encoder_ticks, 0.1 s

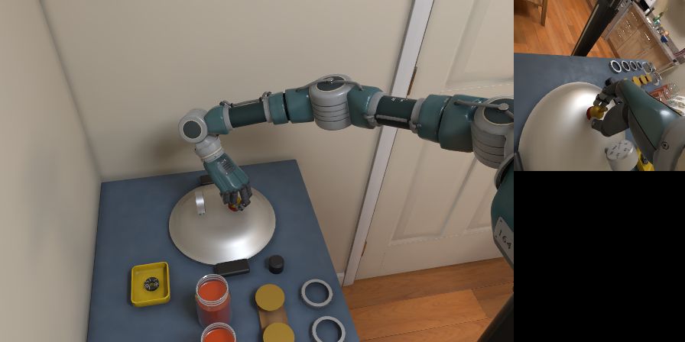R joints 66 51 -77 41 107 -104 -141, 500 -426 83, 1 0 -100, -64 77 -1, 22, tips 15 28 123, 24 65 125, 6 65 125, -10 40 63, -21 39 56. Torso joints 772. Base. Camera 584 342 944, -13 -70 -70, -98 18 0
2803,2627,1177,2517,3269,869,445,22,15,28,123,24,65,125,6,65,125,-10,40,63,-21,39,56,772,0,0,2048

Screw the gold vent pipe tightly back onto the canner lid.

2748,2723,1219,2625,3389,1030,728,8,16,45,119,22,55,122,6,56,121,-10,40,60,-20,40,55,772,0,0,2048
